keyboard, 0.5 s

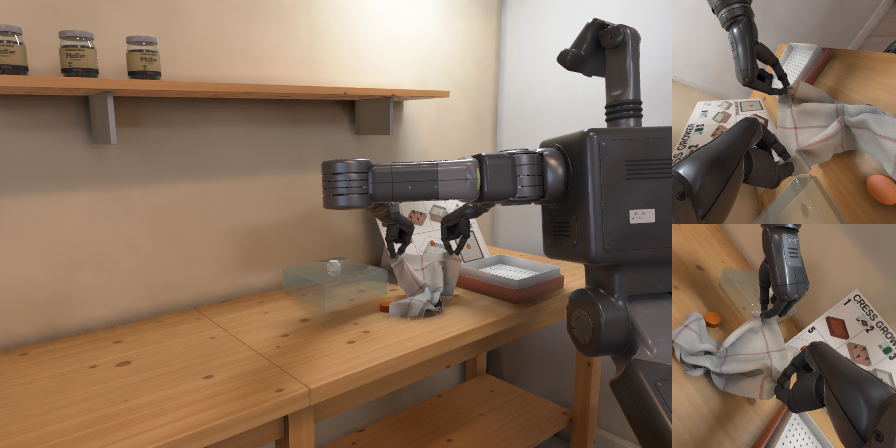R 308 330 1357, -1 100 4, -84 -3 54, 0, tips 15 40 123, 17 54 124, 6 45 63, -10 43 56, -22 42 51. L 152 332 1348, -11 97 23, -89 1 -46, 0, tips 15 -38 124, 16 -53 125, 7 -44 67, -10 -41 60, -21 -40 54. Base. Camera 1156, 0 18 98, 100 2 0

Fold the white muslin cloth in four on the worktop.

R> a9 r58 i2 q19 L> a4 r57 s17 k4 q1 l2
